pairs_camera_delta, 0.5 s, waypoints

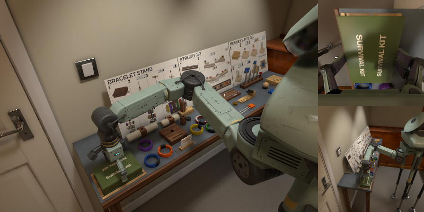R -164 250 775, 5 84 54, -57 -42 70, 114. Base. Camera 1474, -5 -84 -54

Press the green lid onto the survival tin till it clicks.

position x=+0 y=+9 z=+6 grip=-9
